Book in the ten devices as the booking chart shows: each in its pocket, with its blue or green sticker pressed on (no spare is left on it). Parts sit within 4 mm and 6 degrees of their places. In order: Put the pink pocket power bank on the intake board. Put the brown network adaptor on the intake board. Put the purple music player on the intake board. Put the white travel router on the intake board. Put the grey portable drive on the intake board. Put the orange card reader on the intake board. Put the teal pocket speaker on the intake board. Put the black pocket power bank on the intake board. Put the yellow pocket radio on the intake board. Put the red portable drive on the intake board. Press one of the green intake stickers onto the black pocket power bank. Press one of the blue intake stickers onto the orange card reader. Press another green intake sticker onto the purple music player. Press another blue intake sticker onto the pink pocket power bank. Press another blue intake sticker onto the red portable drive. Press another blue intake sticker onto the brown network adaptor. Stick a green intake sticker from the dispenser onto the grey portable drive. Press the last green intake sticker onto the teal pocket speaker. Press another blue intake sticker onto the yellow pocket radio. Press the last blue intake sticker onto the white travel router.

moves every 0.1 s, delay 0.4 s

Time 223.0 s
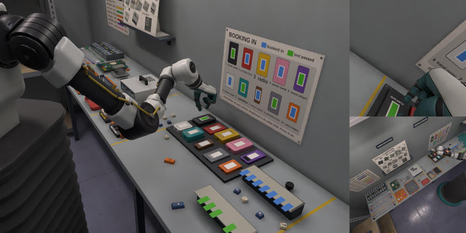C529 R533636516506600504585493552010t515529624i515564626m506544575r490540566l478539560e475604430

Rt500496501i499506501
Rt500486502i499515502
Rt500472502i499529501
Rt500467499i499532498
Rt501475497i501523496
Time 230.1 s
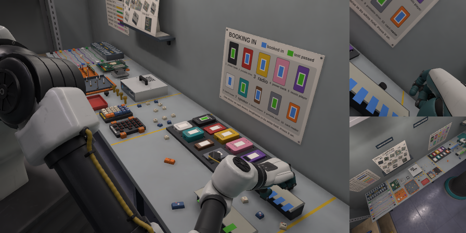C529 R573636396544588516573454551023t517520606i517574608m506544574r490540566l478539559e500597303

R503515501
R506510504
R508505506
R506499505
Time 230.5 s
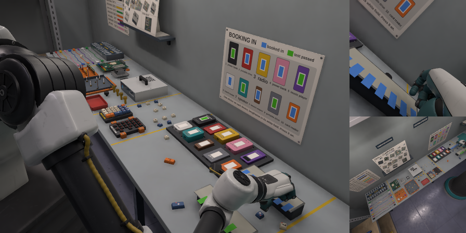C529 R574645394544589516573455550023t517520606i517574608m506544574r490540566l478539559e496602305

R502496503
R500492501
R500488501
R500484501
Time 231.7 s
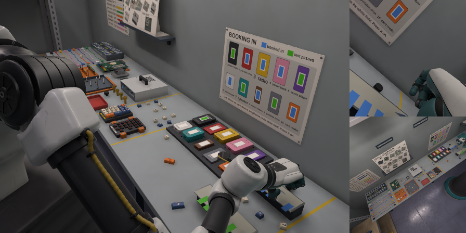C529 R580635397544588516573455550024t517520606i517574608m506544574r490540566l478539559e501599306

R499498501
hold
Rt500500502i500501502
Rt500496508i498507510
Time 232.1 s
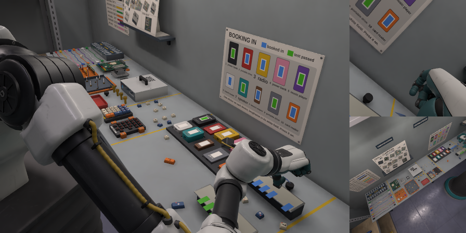C529 R581627397544589516574455550024t517520606i517574608m506544574r490540566l478539559e508591304

Rt501486516i498521516
Rt499475516i499529512
Rt499475508i501520505
Rt499482501i501507501
Rt498492498
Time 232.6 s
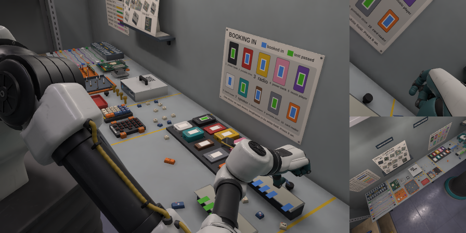C529 R581627397544589516573455550029t517518611i515579615m506544574r490540566l478539559e508591304

Ri500502500
hold
Rt500499500
hold
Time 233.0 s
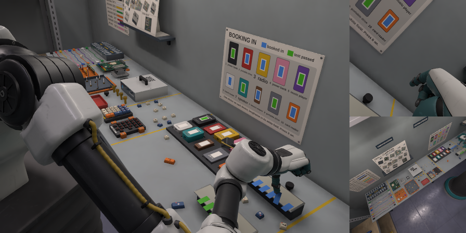C529 R581627397544588516573455550069t516490624i515604624m506544574r490540566l478539559e508591304

hold
hold
R494499512502499499500t500502501i500498501
R488500523504499499500t500511501i500488501
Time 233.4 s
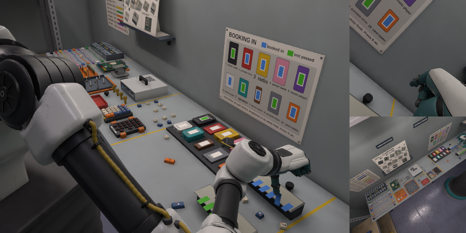C529 R581627397544588516573455550071t515488623i515604624m506544574r490540566l478539559e508591304

R484502531506499499500t500512501
R483502533506499498500t500513501i500489500
R483502534506498498500i500490500
R483501534506498498500i500489500
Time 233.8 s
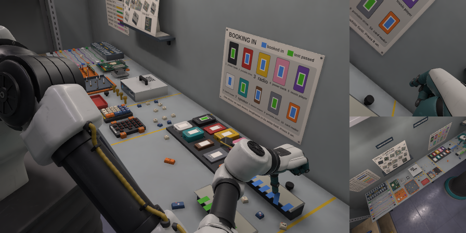C529 R580627400544588518573453550069t515489623i515602625m506544574r490540566l478539559e507593305

R483501533507498499500t500502498i500489500
R483502533507498499500t500508499i500489500
R483502533507498498500t500510500i500488500
R483502533507499498500t500511500i500487500
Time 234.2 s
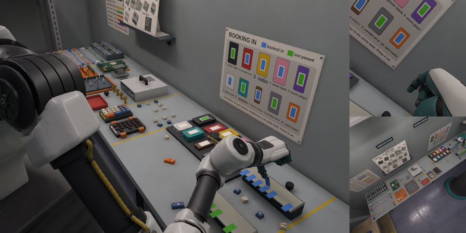C529 R573628413545585525571448548046t515504626i515586626m506544574r490540566l478539559e496608318

R483502533507499498500t500511500i500494500
R483502533507498499500t500510500i500495500
R484507532506498499500t500510500
R485513530506498499500t500501500i500497499
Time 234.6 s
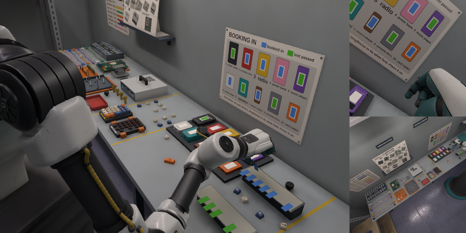C529 R567629426546582534569442544031t515512625i515571626m506544574r490540566l478539559e486617331

R488521521504499499500t500503499i500494498m500500498r500500498l501500499
R492524512503499499500t500505500i500499500m499500500r500500501l501500500
R494519503t500505500m500500501r500500501
R494510498t500504500m500500501r500500501
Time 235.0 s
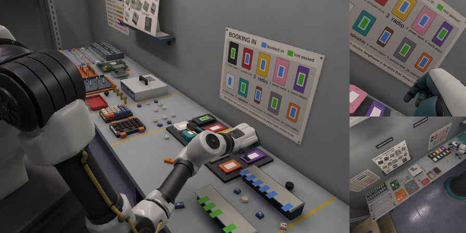C529 R560631440547578542567438540016t515524625i516565626m506544574r490540566l478539559e478621343

R491503494t500503499i500497499m500500499r500500499
R488502492t500502500i499500500m500500499r500500499
R487501492499500502500m500500501r500501500
R489502493497500505500m500500501r500500501
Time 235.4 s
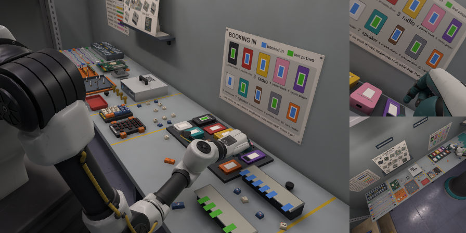C529 R557640444547576545566436538011t515528624i516564626m506543574r490540566l479539559e475621347

R492501496495501510500i500501500
R494503497492501514500
R496503499490500517500
R497504500489499518500
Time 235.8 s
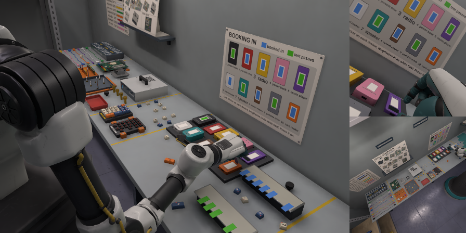C529 R553641441546577544567437539009t515530624i515563626m506543574r490540566l479539559e472622344

R498503500489499518500
R498503500489500519500
R499503501489500519500
R500503501489500519500
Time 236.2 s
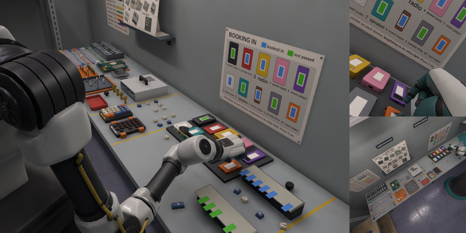C529 R551643440530589535578456544009t515530624i515564626m506543574r490540567l479539559e470623347

R500503501489500519500
R500502500489500519500
R500501500492500514500
hold
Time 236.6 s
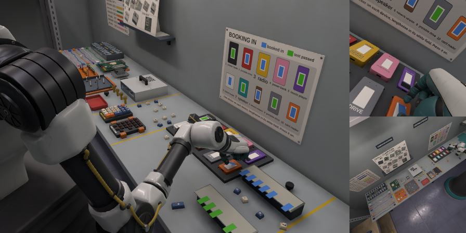C529 R550646439506597521585484549009t515530624i515564626m506543574r490540567l479539559e477620353

hold
hold
hold
hold
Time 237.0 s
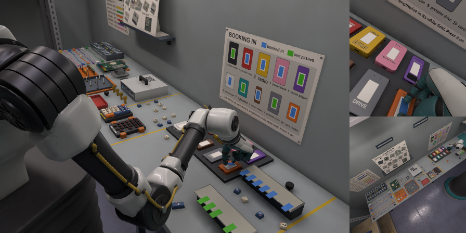C529 R549648439484598509586509550009t515530624i515564626m506543574r490540567l479539559e485616361

hold
hold
R500498500
R501498501
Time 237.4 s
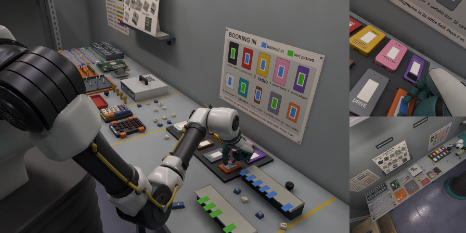C529 R549647439484598509586510550009t515530624i515564626m506543574r490540567l479539559e486615362

hold
hold
hold
hold
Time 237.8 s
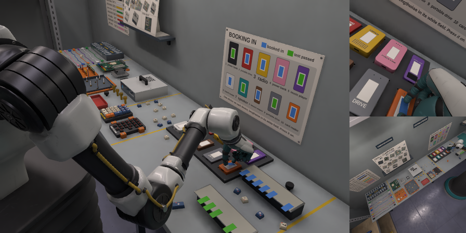C529 R550648439484598509586510550009t515530624i515564626m506543574r490540567l479539559e486615362

hold
R499498499
R498498499
hold
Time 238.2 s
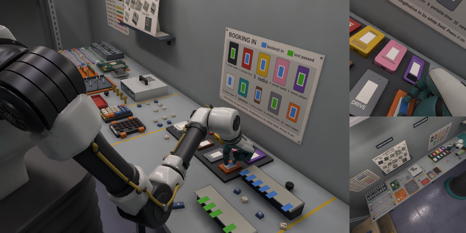C529 R550648439484598509586509550009t515530624i515564626m506543574r490540567l479539559e486615362

hold
hold
hold
hold
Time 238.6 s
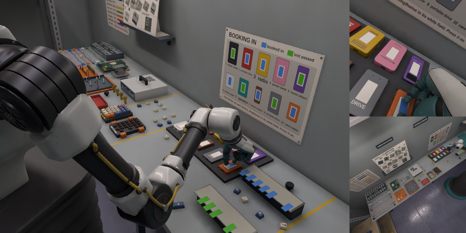C529 R550647439484598509586509550009t515530624i515564626m506543574r490540567l479539559e486615362

hold
hold
hold
hold
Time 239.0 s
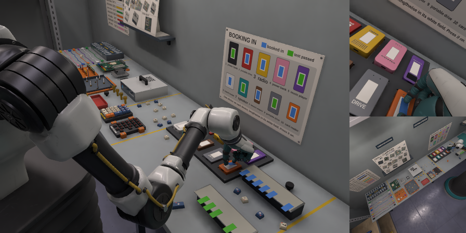C529 R550647439484598509586509550009t515530624i515564626m506543574r490540567l479539559e486615362

hold
hold
R498501499
R498504499500500501500
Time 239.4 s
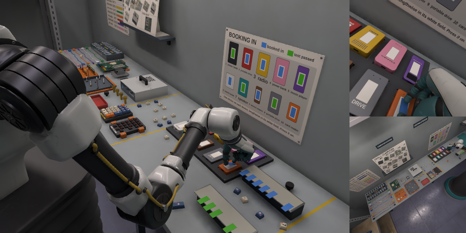C529 R550647439484598509586509550009t515530624i515564626m506543574r490540567l479539559e486615362

R499504499497500505500
R500502500495500509500
R500504500493500512500
R500504500493500512500
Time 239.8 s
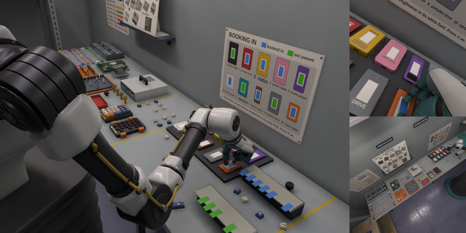C529 R550648439484598509586510550009t515530624i515564626m506543574r490540567l479539559e486615362

R499505499494500509500
Ri499503501
R496499497i499504501
R494493496i499505501
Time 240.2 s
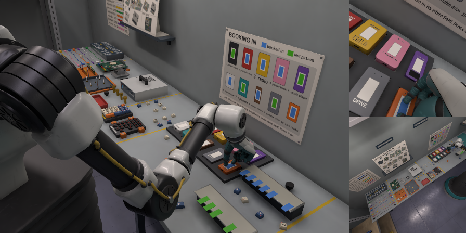C529 R550649439473596503584522549008t515530625i516562625m506543574r490540567l479539559e490613365

R491493495i499504501
R490495494
R492504496i500499500
R496509498
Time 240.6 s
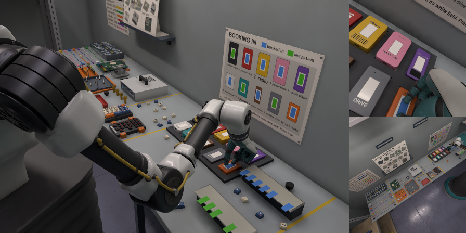C529 R550648439468595499583529548009t515530624i515563625m506543574r490540567l479539559e492610368

R499508500
R498505499
R497498498
R497490498500500500500i499505501
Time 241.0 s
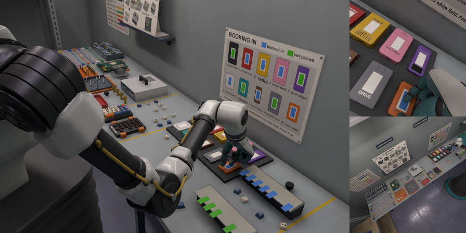C529 R547648437468595499583529548009t515530624i515564626m506544575r490540567l479539559e491612366

R498484500501500493500i499505501
R499479502502499485500i500502500
R498479502502498481500i500499500
R498479502502498479500i500499500
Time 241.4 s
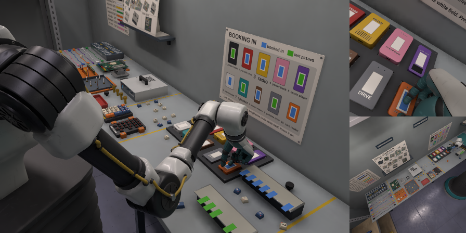C529 R547648437468595499583529548008t515530624i516562625m506543574r490540567l479539559e491612366

R499481502502498480500
R499483502503498482500
R499489501502498488500
hold
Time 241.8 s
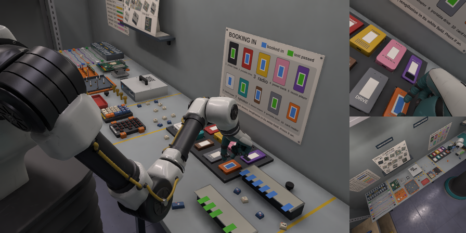C529 R548641438487599502586511550009t515530624i515564626m506544575r490540567l479539559e486614365

R499498500
hold
hold
Rt500498500i500502500
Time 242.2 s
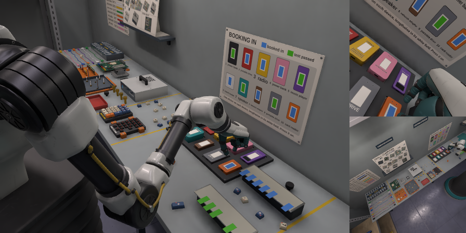C529 R548636439508600505585491552009t515530624i515564626m506543574r490540567l479539559e479618364

Rt499490502i499511502
Rt499476502i499523502
Rt500469500i499533499
Rt501469497i500528497
Ri501517497
Rt500489498i501508498
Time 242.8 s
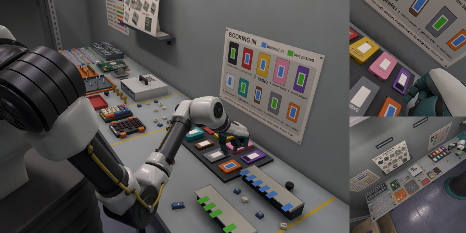C529 R548636439508600505585491552013t515527625i515567626m506544575r490540567l479539559e478618364

hold
hold
hold
hold
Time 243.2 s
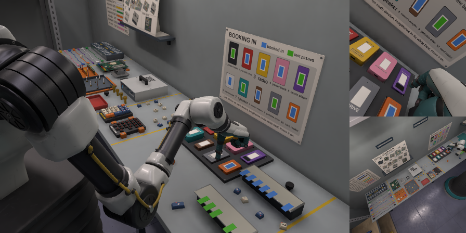C529 R548636439508600505585491552066t515492624i515602625m506543574r490540567l479539559e478618364

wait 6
R492498485501500497500t500506501i500497501
R486499469502500494500t500515501i500488501
R481499455502500492500t500515499i500488501
R478498448503500490500t500512495i500489497
R477499445503499490500t500510489i500490489
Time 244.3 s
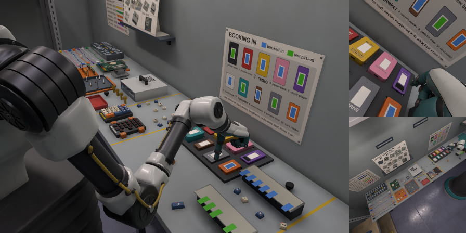C529 R548636439508600505585491552071t515488623i515604624m506543575r490540567l479539559e478618364

R477500445503499490500t501511484i501487482
R477500445502499490500t501511487i501489486
R477500446502500489500t500504496i500497497r500500499
R477500446502500489500t499502499i499500501m500500498r500500498l500500499
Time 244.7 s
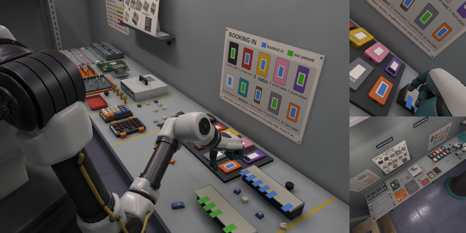C529 R542636421519598508583479552045t515506621i515589624m506543574r490540567l479539559e472622346

R478500447503499490500t500503499i500498499m500500499r500500499l500499500
R481500454502499492500t501502498i501498497m500500501
R484500464502499493500t501502498m500500501r500500501l500500501
R490500480i500499499
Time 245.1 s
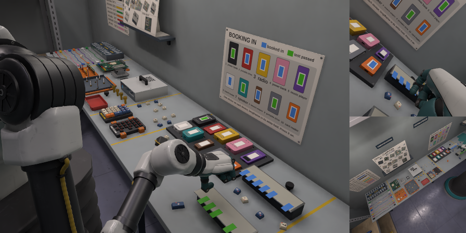C529 R534636399533593512579465551029t516517609i516578610m506543574r490540566l479539559e464619315

Rt500502499i500496499m500500498r500501499l500501499
Rt500501500i500498500m501500500r500501500l501500500
Rt500501500i500498500m500500499r500500499l500500499
Ri500501500m500500501r500500501l500500501
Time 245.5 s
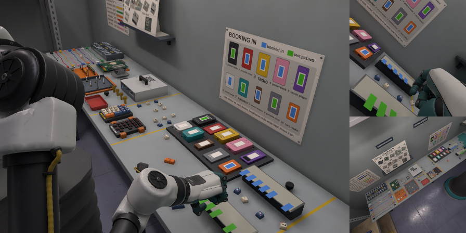C529 R527636381543589516573455551025t517519607i517576608m506543574r490540566l479539560e463602287

hold
hold
R500500503
hold
